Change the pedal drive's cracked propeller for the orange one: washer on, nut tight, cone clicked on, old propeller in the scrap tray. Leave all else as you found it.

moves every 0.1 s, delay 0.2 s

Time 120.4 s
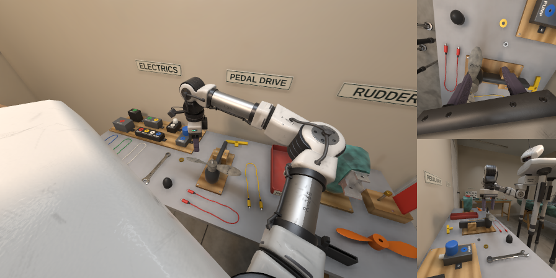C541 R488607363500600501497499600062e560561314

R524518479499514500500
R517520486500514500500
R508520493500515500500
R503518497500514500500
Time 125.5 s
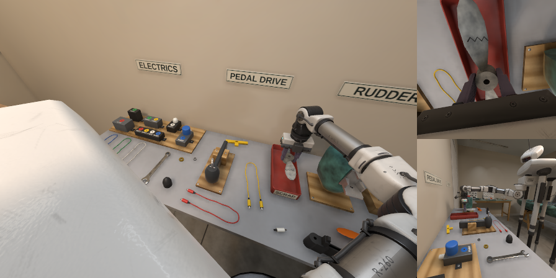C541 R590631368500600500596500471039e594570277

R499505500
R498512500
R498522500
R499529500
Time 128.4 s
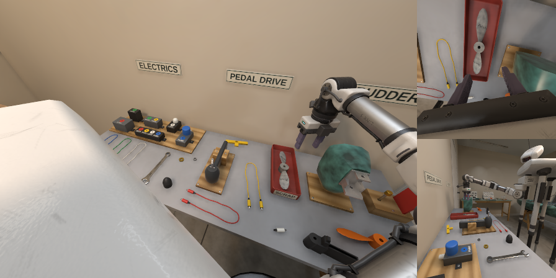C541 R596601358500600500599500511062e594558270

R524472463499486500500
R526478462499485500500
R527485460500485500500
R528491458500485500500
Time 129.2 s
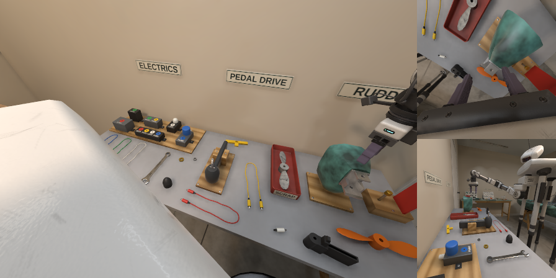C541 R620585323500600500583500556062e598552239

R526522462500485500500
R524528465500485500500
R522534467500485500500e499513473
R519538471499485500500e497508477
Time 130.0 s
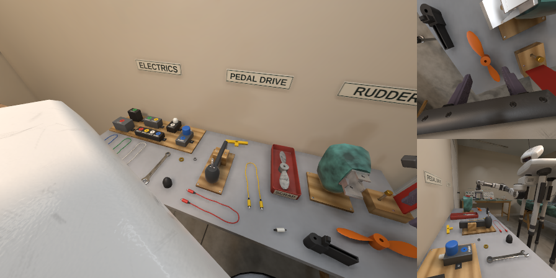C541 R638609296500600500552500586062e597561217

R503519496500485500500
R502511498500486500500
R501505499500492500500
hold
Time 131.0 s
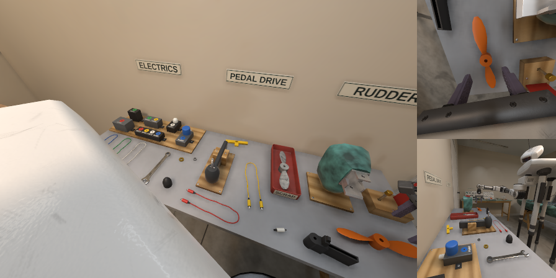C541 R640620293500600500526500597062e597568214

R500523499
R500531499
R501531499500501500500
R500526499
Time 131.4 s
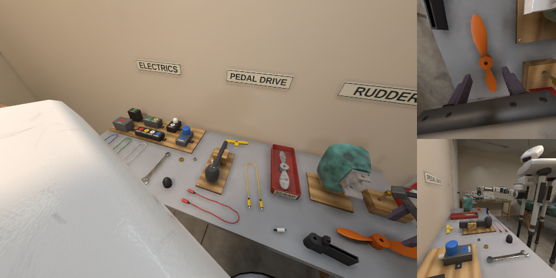C541 R640627293500600500526500596062e598571213

R500518499
R500511499
hold
R501501500
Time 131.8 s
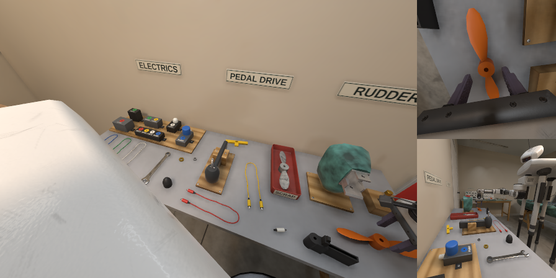C541 R640637292500600500527500596062e598577213

hold
hold
R499504500
R499509500
R500517500
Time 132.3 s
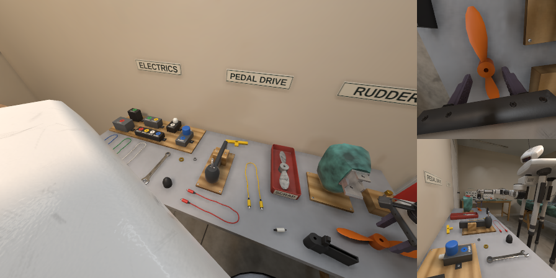C541 R641638292500600500527500596062e598577213

R500523500
R500523500
R500519500
R500513500
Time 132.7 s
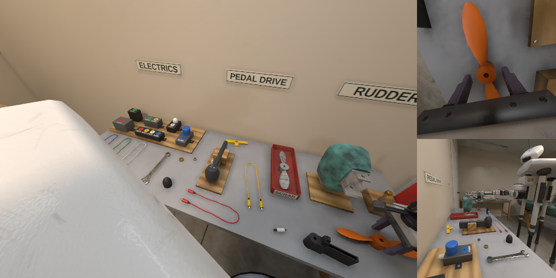C541 R641645292500600500527500596062e598581213

R500507500500500500460
R500503500500500500460
R500502499500500500460
hold
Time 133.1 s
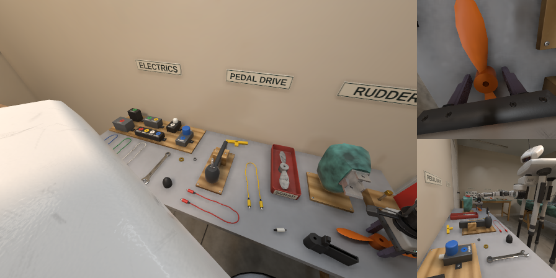C541 R641651292500600500527500596062e598583213

R500502499500500500460
R500502499500500500460
R500502499499501500490
R500502500499500500490
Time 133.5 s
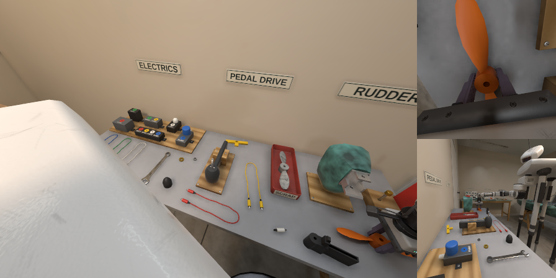C541 R641651292500600501527499596040e598584213

R500502500500500500490
hold
hold
R500495500
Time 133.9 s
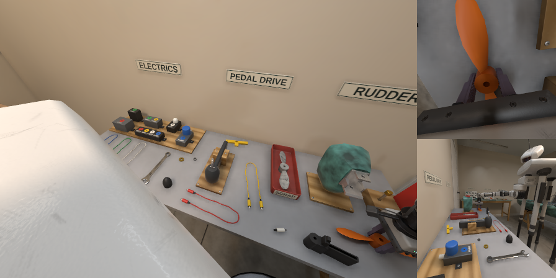C541 R641651292500600500528499596039e598584213

R500485500
R500468500
R500454500
R499448500
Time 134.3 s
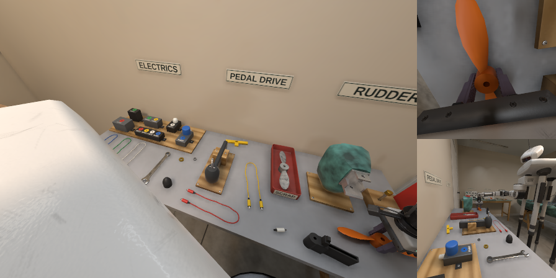C541 R641648292500600500528500596039e598582212

R497447501e499477502
R494446503
R490447505499501501500
R484449507
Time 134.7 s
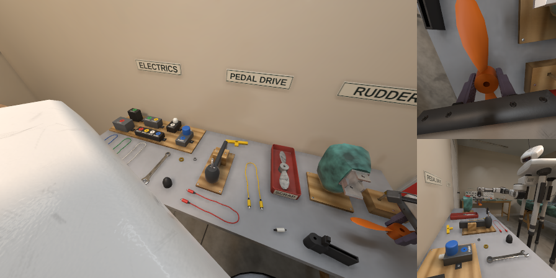C541 R640627292500600500528499596039e597572212

R479452510500501500500
R473456512
R467461514
R462468517
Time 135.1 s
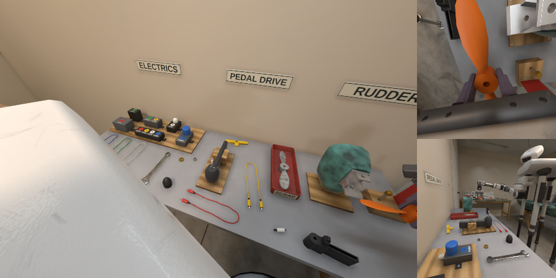C541 R633605295500600500529500596039e596561214

R457475519
R454482521
R453487521500501500500
R452492521
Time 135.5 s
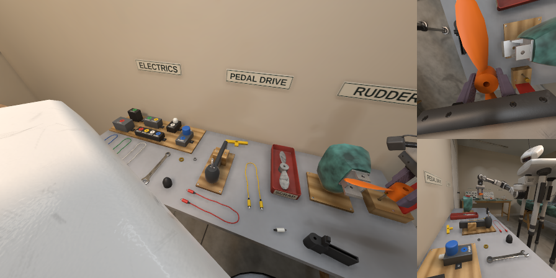C541 R617590302500600500529500596039e594552217

R451497522
R451501522
R451504522
R451506522500501500500
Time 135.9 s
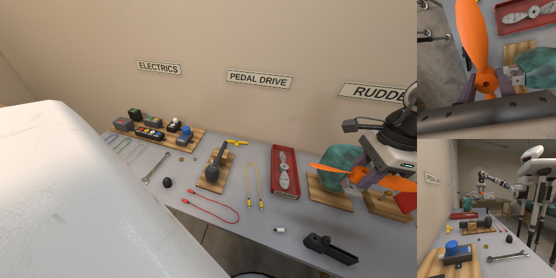C541 R596586312501600500530500595039e594547223

R451508521
R451510521e505505532
R452511521e505509536
R453512522
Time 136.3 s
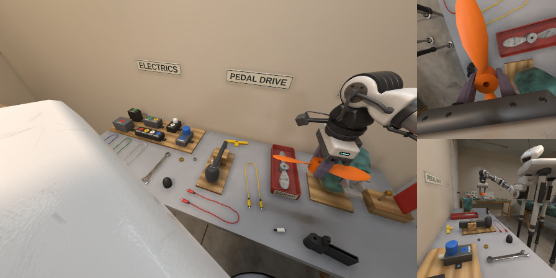C541 R574589321501600500531500595039e594543234

R452513521501501501500e499504540
R452514521e500512544
R453515521e495507544
R454515521500500500500e489499543
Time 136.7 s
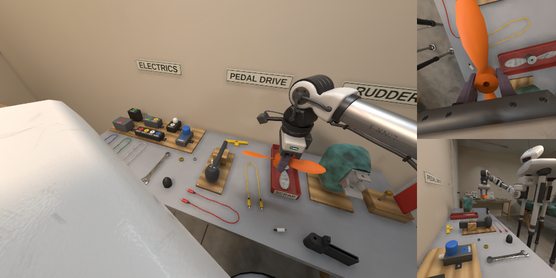C541 R553594330500600500532500595039e594546250

R453515521e488507547
R453515521e487516550
R454516521501501500500e483512547
R455515520
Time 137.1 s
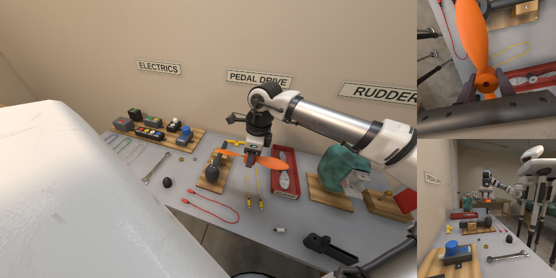C541 R532601339500600500532500595039e591548271

R458514518
R466511515
R473509512
R482505508500501500500
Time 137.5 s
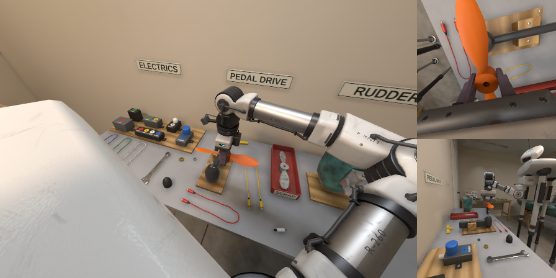C541 R512608347500600500533500594039e582551290

R489503505
R495501502
hold
hold
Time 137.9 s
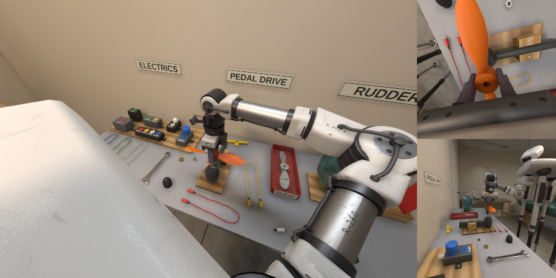C541 R503610351501600500534500594039e576552297

hold
R500500501
R500502501
R500504500500501500500
R500505499
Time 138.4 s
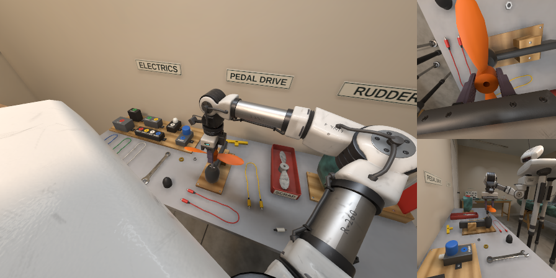C541 R503611351500600500534500594039e575552298

R501505500
R501505500
R500505500
R500505500
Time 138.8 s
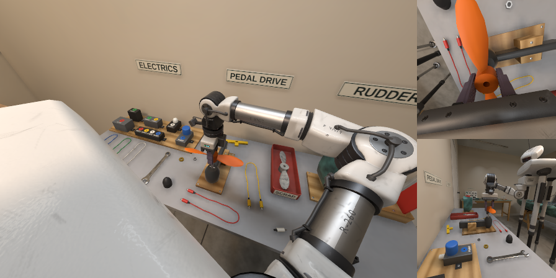C541 R503613351500600500534500594039e576553298

R500505500
R500506500
R500506500
R500505500
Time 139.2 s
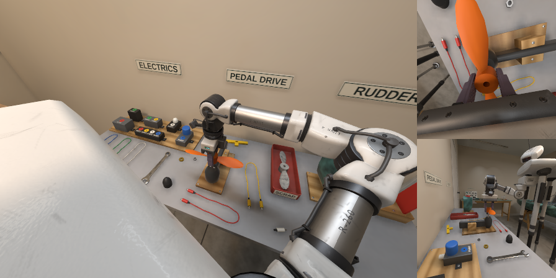C541 R503615351500600500534500594039e576554298

R500505500
R500505500
R500505500
R500506499
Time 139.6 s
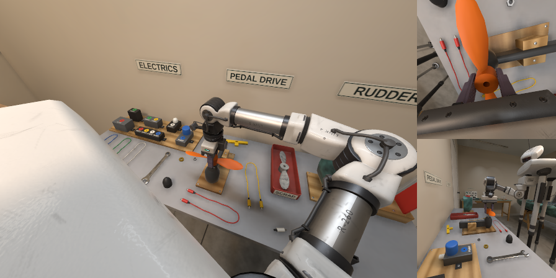C541 R503618351500600500534500594039e576555299

R500506499
R500505500
R500508500
R500510500
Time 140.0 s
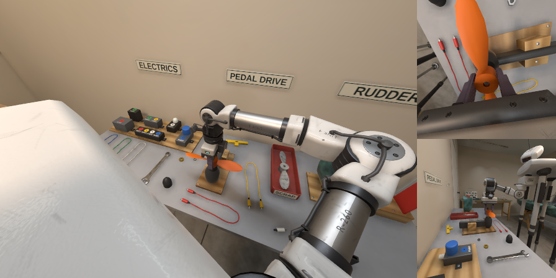C541 R503620351500600500534500594039e576556299

R500501501500500500500
R500501500
hold
hold
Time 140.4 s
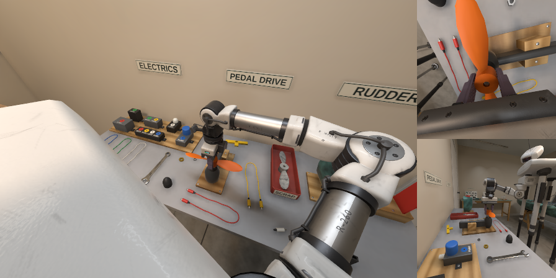C541 R503620351500600500534500594039e576556299

hold
R500499500
hold
R500501500
R500503500
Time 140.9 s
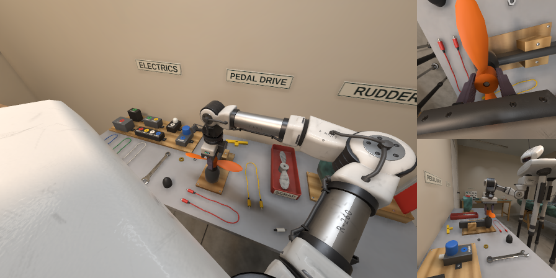C541 R503620351500600500534500594039e576556299

R500505500
R500505499
R500504499
R500504500
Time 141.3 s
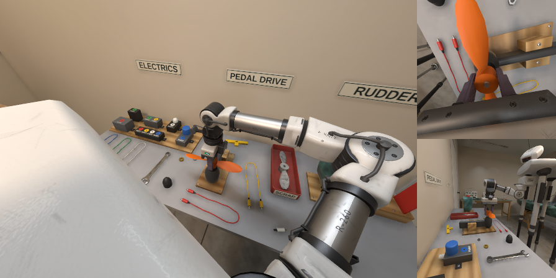C541 R503621351500600500534500594039e576556299

R500505500
R500505500
R500504500
R500504500
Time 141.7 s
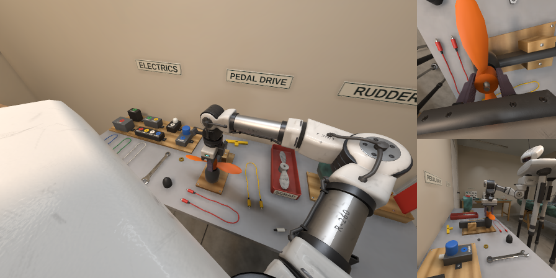C541 R502623351500600500534500594039e576557299

R500505500
R500505499
hold
R500501499
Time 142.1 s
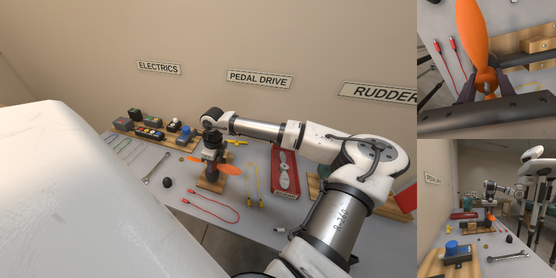C541 R502626351500600500534500594039e576558299

hold
hold
R500500500
hold
hold
hold
R500500500500500500513
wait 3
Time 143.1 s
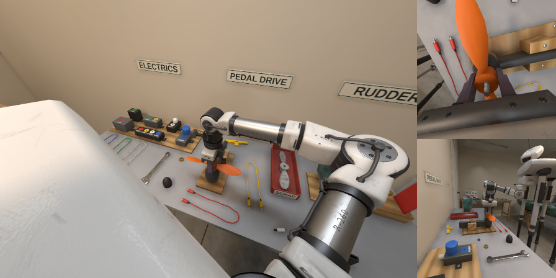C541 R503626351500600500534500594042e577558300

R500498500
R500491500
R500481500
R501468500
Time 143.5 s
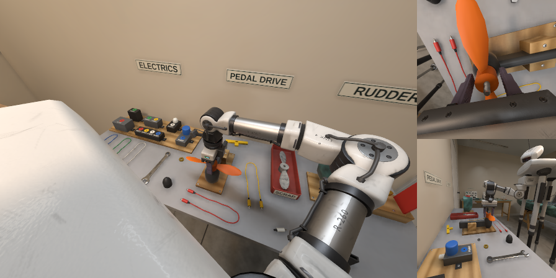C541 R502625351500600500534500594052e577558299

R499458501499498500490
R493461506499493500500
R485469512500488500500
R475479522500486500500
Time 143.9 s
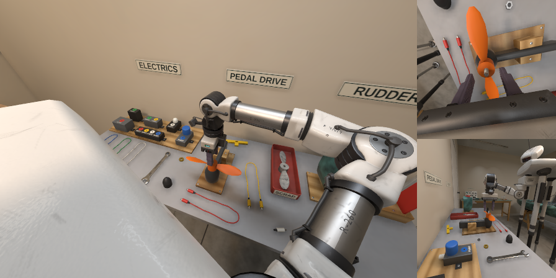C541 R502610352500600500532500595052e576553298

R466488529500485500500
R462499532500485500500
R462508532500486500500
R464517531500486500500
